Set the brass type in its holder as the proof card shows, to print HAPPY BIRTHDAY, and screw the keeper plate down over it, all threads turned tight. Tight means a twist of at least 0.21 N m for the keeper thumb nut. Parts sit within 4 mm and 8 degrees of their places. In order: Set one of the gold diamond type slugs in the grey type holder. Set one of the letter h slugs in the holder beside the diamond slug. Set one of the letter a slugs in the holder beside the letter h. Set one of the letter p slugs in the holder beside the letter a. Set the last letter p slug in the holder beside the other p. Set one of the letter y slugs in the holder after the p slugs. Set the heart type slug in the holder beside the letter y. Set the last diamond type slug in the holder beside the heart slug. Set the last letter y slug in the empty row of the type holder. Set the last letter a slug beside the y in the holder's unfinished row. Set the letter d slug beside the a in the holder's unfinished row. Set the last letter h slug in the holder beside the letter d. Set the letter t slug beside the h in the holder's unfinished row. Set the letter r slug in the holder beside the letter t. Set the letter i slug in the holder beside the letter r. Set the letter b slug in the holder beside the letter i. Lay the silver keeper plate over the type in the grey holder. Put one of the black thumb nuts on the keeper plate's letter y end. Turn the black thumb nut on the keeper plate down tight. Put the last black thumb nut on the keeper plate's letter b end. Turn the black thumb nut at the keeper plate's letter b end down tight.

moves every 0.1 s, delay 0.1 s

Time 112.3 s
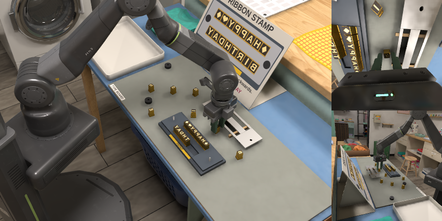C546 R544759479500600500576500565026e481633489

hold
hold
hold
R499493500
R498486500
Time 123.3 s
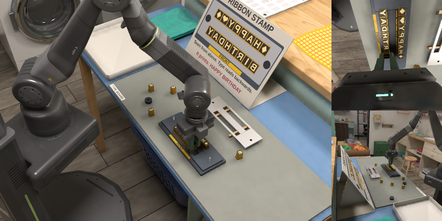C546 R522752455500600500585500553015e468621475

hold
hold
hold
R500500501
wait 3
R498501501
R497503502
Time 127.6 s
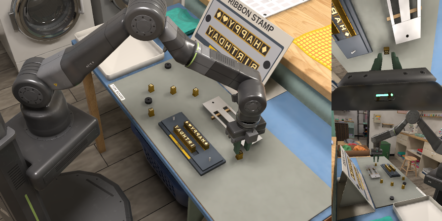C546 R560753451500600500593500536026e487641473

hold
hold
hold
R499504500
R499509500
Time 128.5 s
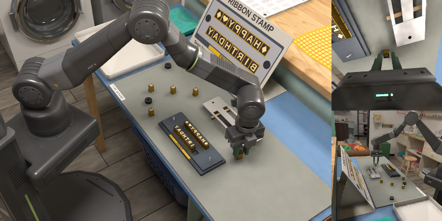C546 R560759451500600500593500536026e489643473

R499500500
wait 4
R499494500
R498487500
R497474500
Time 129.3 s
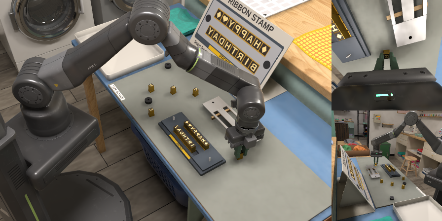C546 R560759451500600500593500536015e489644473

R493466500500499500500
R483472500500497500500
R472484500500496500500
R460493501500494500500
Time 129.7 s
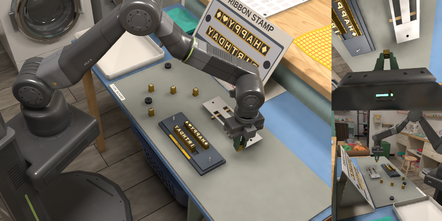C546 R557747451500600500593500538015e483636474

R452497502500493500500
R448499502500492500500
R450499501500492501500
R460499501500494501500
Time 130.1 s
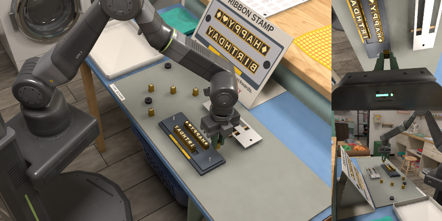C546 R538746451501600500588499547015e472624474

R471499501500496501500
R484500501
R493502500500499500500
R498508500
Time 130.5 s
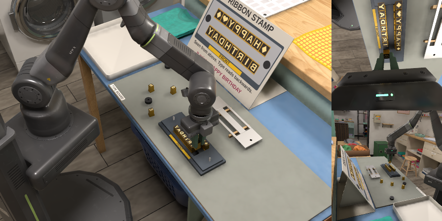C546 R525746452500600500585500553015e466619474

R499514500
R499513501
R499508501
R499503500
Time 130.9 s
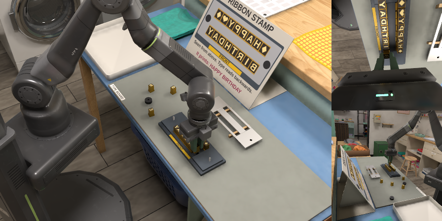C546 R524751451500600500585500553015e469621474

hold
hold
hold
R498501502
R498502503
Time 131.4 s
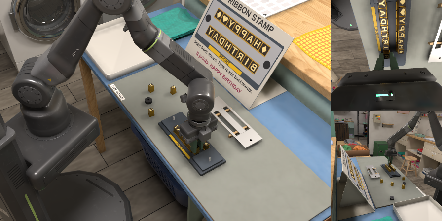C546 R524752451500600500585500553015e469622474

R498503503
R499504501
R499505500
R499505500
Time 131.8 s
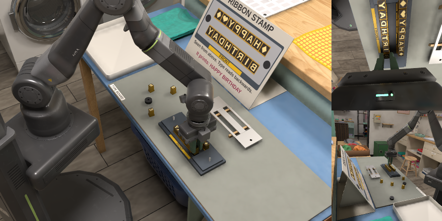C546 R524753452500600500585500553015e470622474

R499504500
R499503501
hold
hold
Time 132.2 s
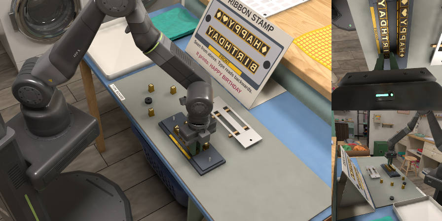C546 R524756452500600500585500553015e471623474

hold
R500500500500500500511
hold
hold
hold
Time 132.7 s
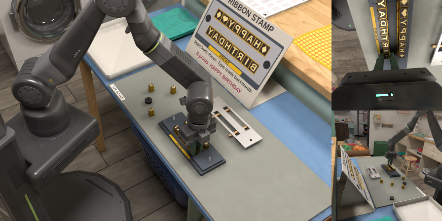C546 R524756452500600500585500553026e472623474

R499498500
R499496500
R499494500
R499490501
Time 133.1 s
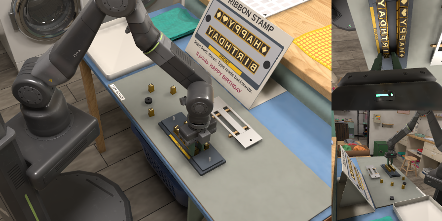C546 R524755452500600500585500553026e471623474

R501487502500500500540
R506489508500500500540
R513495516500500500540
R522499527500500500540
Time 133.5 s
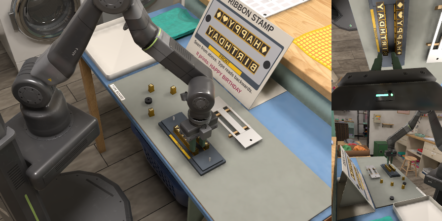C546 R525751454500600500585500553026e469621475

R531499535500500500540
R535499540500500500527
R536500541
R536500542
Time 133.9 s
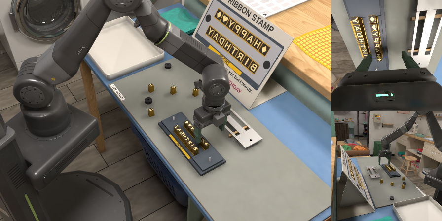C546 R538750468500600500585500553087e474626483

R535499540
R531499535500500499500
R525499528
R515500518
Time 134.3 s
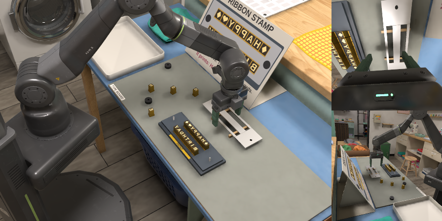C546 R553751485500600500585501553087e481633492

R506501509
R501505503
R500508500
R500508499
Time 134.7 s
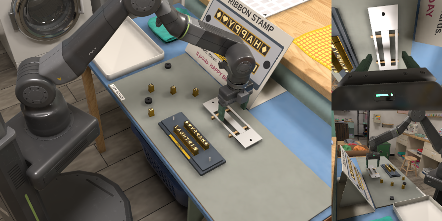C546 R557752490500600500585500553087e483637495

R499505500
hold
R498500500
hold
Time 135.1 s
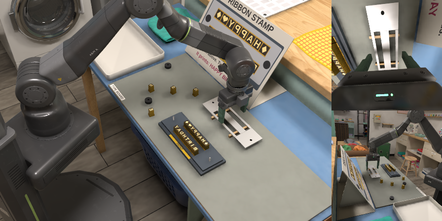C546 R557755490500600500585500553087e484638495

R499499499
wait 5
R499502499
R498506500
R498510500
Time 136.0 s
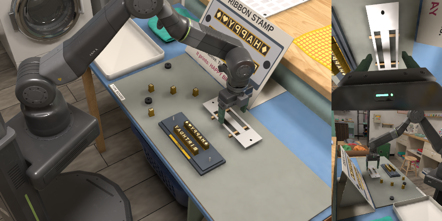C546 R557755490500600500585500553087e485638495

R499511500
R499509500
R499506500
hold
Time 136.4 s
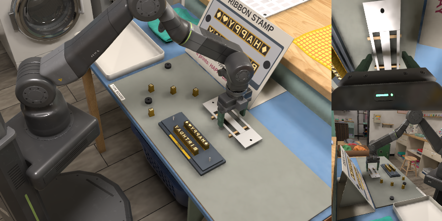C546 R557760490500600500585500553087e486641495

hold
R499498500500500500460
R499499500500500500460
R499499500500500500460
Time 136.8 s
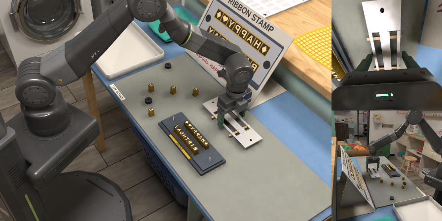C546 R557761490500600500585500553087e487641495

hold
R499499499500500500490
R499499499500500500490
R499499500500500500490
hold
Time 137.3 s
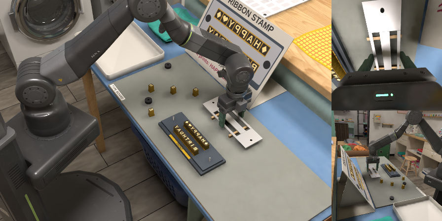C546 R557761490500600500585500553076e487641495

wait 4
R499493499
R499485499
R499476500
R497471500
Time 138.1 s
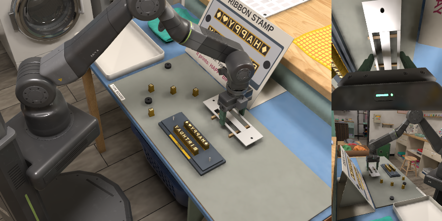C546 R557757490500600500585500553076e486640495

R494478497
R488489493
R477497486
R464498479
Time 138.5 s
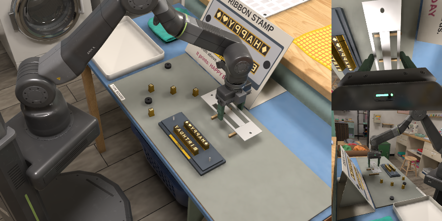C546 R554750488500600500585500553076e482634494

R453498473
R449498469
R449499470
R453499472
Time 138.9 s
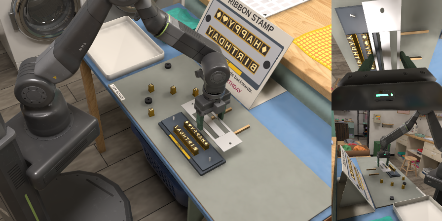C546 R534750476500600500585500553076e473625488

R464499479
R476499486
R488501493
R495503498
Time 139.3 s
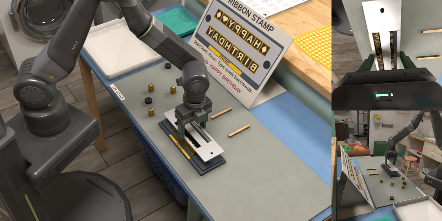C546 R521750467500600500585500553076e466618483

R498503500
hold
hold
hold
R500501501
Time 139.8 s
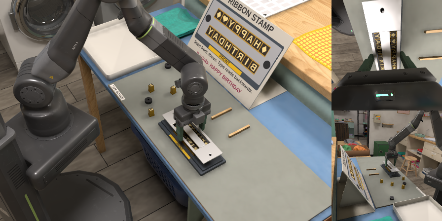C546 R520751467500600500585500553076e466619482

R500502501
R499503500
R499502500
R499503500
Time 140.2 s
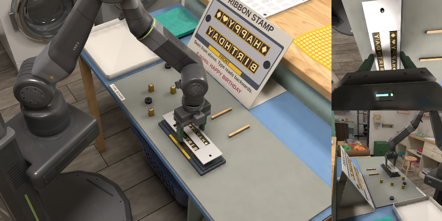C546 R521752467500600500585501553076e467619482

R499503500
R499503500
R499503500
R499505500
